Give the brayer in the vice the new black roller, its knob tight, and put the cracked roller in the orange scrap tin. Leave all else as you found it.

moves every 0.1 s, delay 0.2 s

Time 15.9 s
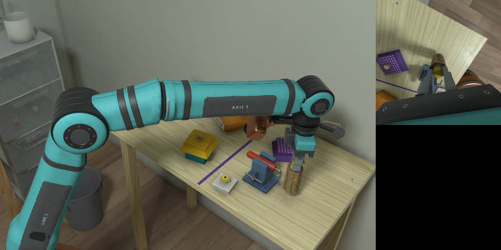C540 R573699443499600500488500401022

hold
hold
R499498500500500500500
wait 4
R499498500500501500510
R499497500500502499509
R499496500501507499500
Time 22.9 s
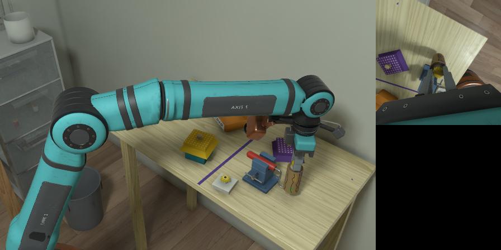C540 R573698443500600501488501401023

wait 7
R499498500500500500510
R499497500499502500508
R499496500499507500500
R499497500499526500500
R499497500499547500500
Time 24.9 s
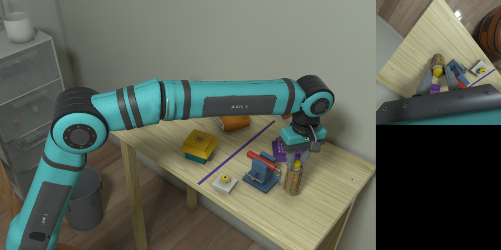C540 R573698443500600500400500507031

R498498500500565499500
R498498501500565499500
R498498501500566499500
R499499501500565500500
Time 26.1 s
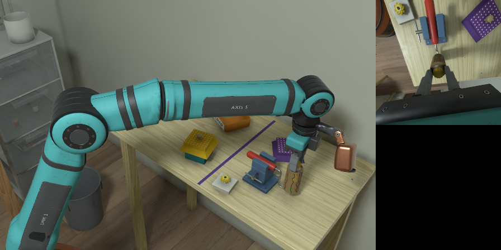C540 R573698443500600501577499564031

R499498501499565500500
R499498500500565500500
R499499500500565500500
R499499500500562500500
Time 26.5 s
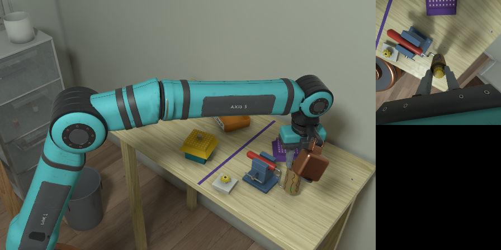C540 R573698443500600500597499477031

R499498500500543500500
R499498500500518500484
R498498500500483501500
R498499500500455501500
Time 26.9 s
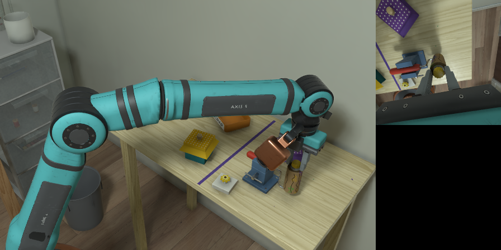C540 R573698443500600499569499428029

R498498500500439500500
R498498500500435500500
R498498500500434500500
R498498500500434500500
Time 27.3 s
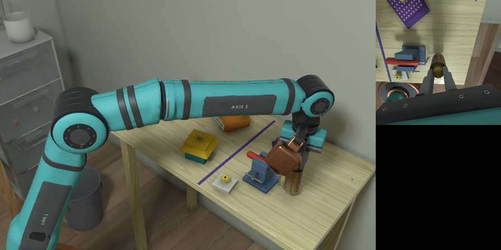C540 R573698443500600500596500473022

R498498500500434500500
R498498500500434500500
R498498500500434500500
R498498500500434500500
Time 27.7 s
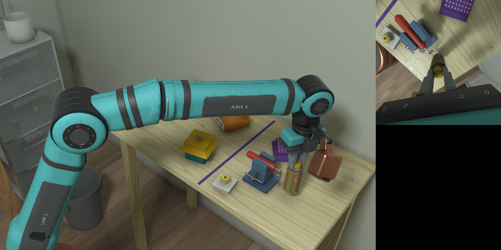C540 R573698443500600500585500553022

R498498500500434500500
R498498500500434500500
R498498500500434500500
R498498500500434500500
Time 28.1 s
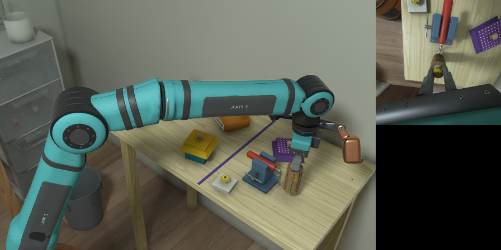C540 R573698443500600500507500600022

R498498500500434500500
R498498500500434500500
R498498500500434500500
R498498500500434500500
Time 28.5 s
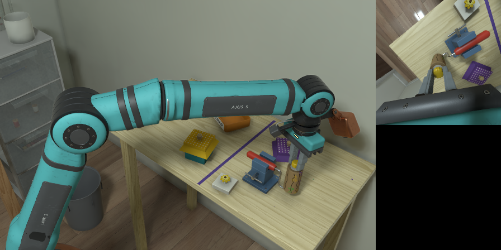C540 R573698443500600500439500579022

R498498500500434500500
R498498500500434500500
R498498500500435500500
R498498500500435500500
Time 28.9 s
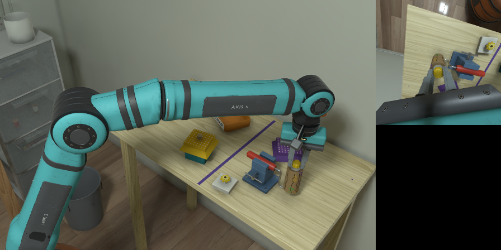C540 R573698443500600500400500507022

R498497500500434500500
R498497500500434500500
R498496500500434500500
R498496500500438500500
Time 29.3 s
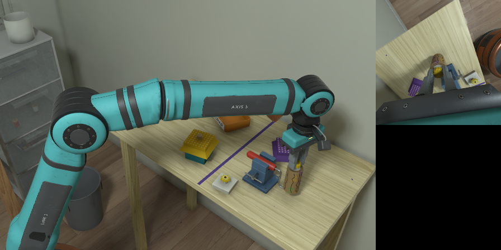C540 R573698443500600500427500431022

R498496500500457500500
R498496500500479500500
hold
hold
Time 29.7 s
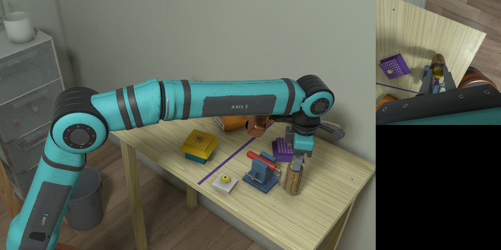C540 R573698443500600500486500401022

hold
R499498500500500500500
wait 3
R498497500500502500510
R498496500500508500509
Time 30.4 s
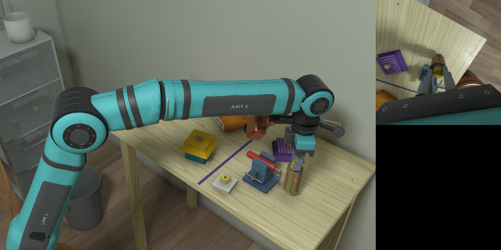C540 R573698443500600499489499401022

R498496500501526500500
R499498501501547500500
R499500501500560500500
R499500501500565500500
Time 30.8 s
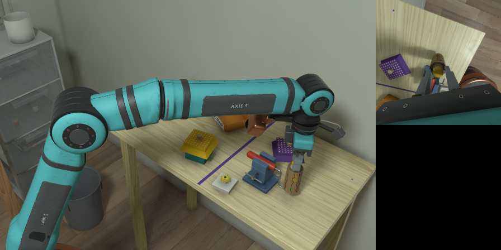C540 R573697442500600500461500408031

R498500500500565500500
R498500500500566500500
R498499500500565500500
R499499500500565499500
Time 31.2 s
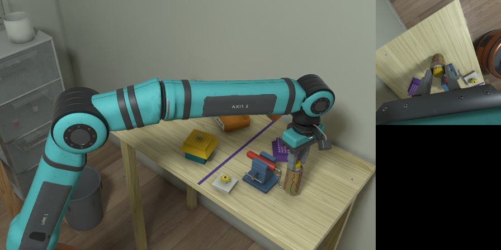C540 R573698443499600500406499466031

R499498500500565499500
R499498500500566499500
R499498501500566499500
R498499501500565500500
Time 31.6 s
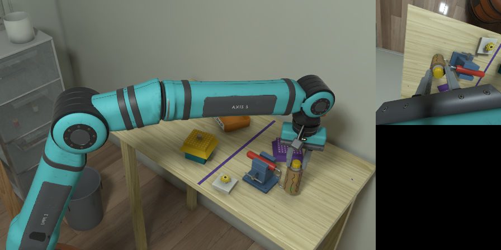C540 R573698443500600500417500555031

R498499500500565500500
R498498500500565500500
R499498500499566499500
R499498501499566500500
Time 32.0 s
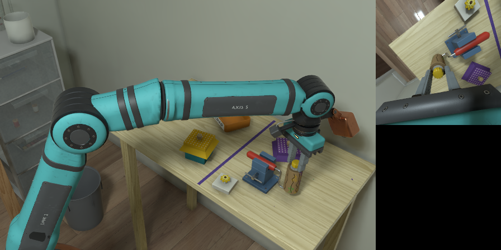C540 R573698443500600501474499597031

R499499501499565500500
R499499500500565500500
R499498500500565500500
R498498500500565500500
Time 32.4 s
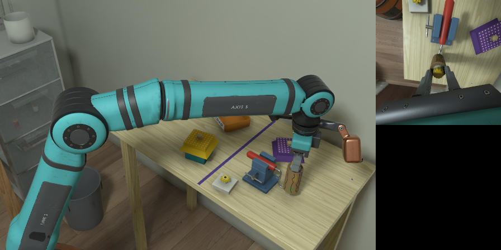C540 R573698443500600500554500584031

R499498500499565500500
R499499500499566500500
R499499500499566500500
R499499500500565500500
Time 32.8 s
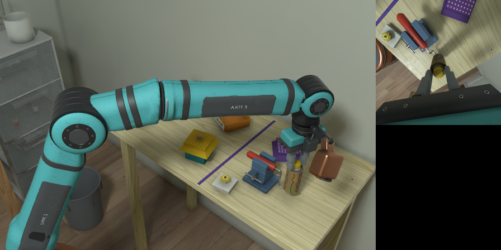C540 R573698443500600500598500517031

R498498501500565500500
R498498501500562500500
R499498500500543500500
R499498500500517500483
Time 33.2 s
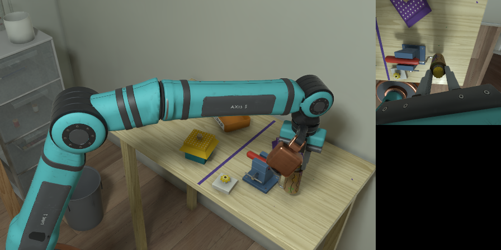C540 R573698443500600499580499440031

R499499500500483501500
R498499500500456501500
R498498500500439500500
R498498500500434500500
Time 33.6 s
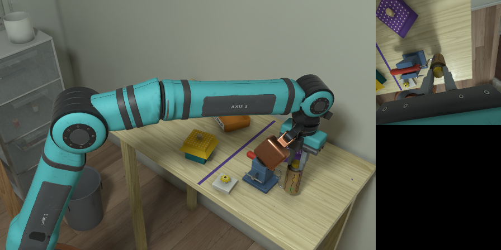C540 R573698443500600499583500445023

R498498501500433500500
R498498501500434500500
R498498501500434500500
R498498501500434500500
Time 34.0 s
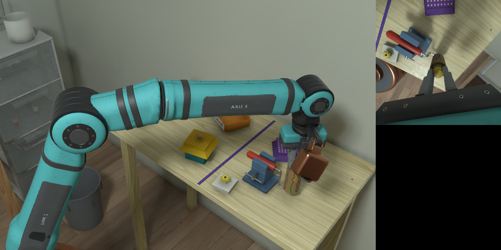C540 R573698443501600500597499525023

R498498500500434500500
R498498500500434500500
R498498500500434500500
R498498500500434500500
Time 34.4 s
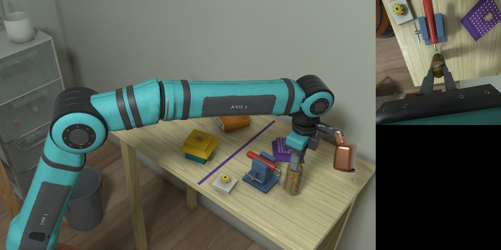C540 R573698443501600500547499588023

R498498500500434500500
R498498500499434500500
R498498500499434500500
R498498500500434500500
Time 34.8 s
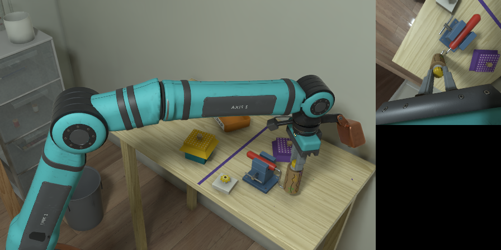C540 R573698443500600501466500594023

R498498500500434500500
R498498500500434500500
R498498500500434500500
R498498500500434500500
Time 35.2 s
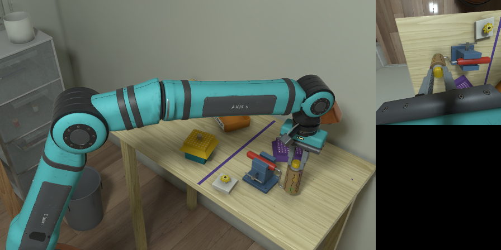C540 R573698443500600500408500538023

R498498500500434500500
R498498500500434500500
R498497500500434500500
R498497500500434500500
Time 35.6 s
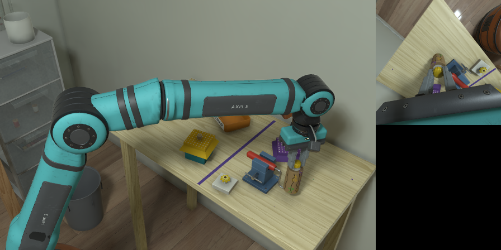C540 R573698443500600500410500457023

R499497500500434500500
R499497500500438500500
R499497500500457500500
hold
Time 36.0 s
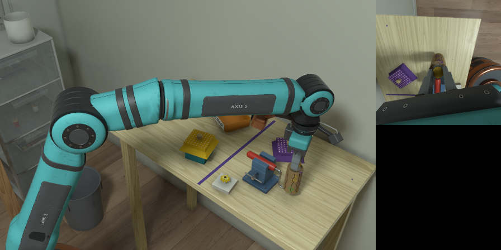C540 R573697443500600500478500402023

hold
hold
hold
R498489499
R497481495499501500500
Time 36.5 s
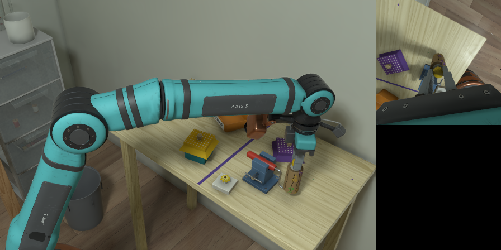C540 R573697443500600500488500401023

R494479480499502500500
R491486464500503500500
R489499450500503500500
R487513447500503500500
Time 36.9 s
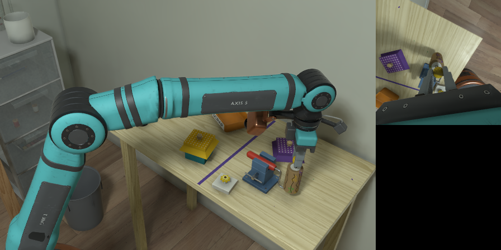C540 R572692438500600499486499401023

R489532454499503500500
R491547466499503500500
R494557479
R497560490500502500500
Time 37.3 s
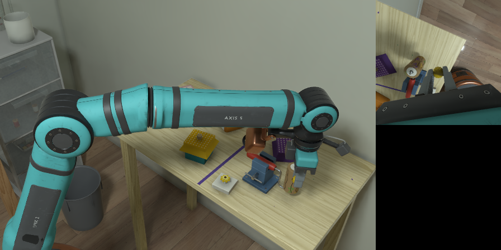C540 R568699421500600500483500402023

R498556496
R498548499
R498535500
R498523500
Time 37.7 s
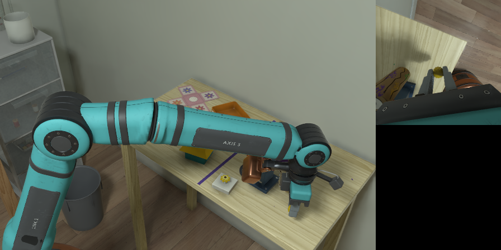C540 R567721417499600500480500402023

R499511500
hold
hold
hold
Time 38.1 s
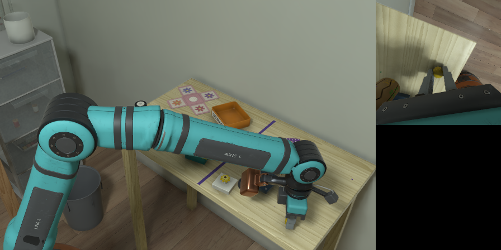C540 R567729417500600500480500402023

R499499501
R499501501
R499503500
R499504500
R499505500
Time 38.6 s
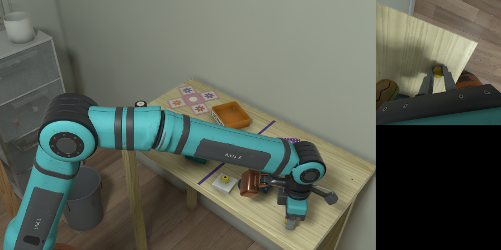C540 R567730417500600500480500402023

R499498500
hold
hold
hold
hold
